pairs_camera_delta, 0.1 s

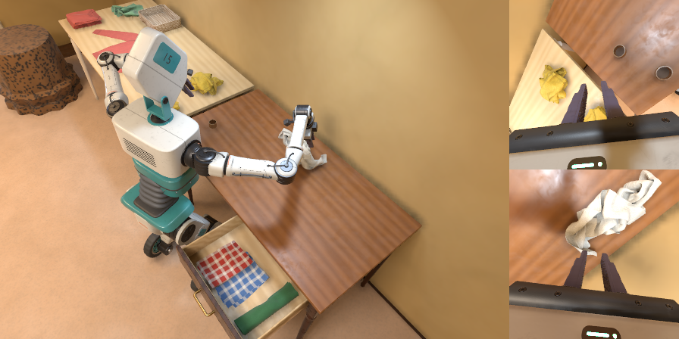R 280 -137 1653, 28 42 86, 19 -91 38, 30. L -338 -416 1786, 24 27 93, -4 96 -27, 30. Base. Camera 2118, 3 -64 -77

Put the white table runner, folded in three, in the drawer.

R: position x=+24 y=+8 z=+13 rotation rx=-3.5 ry=-1.9 rz=-5.1 | L: position x=+0 y=+0 z=+0 | base forward=+0 left=+0 turn_left=+0.0
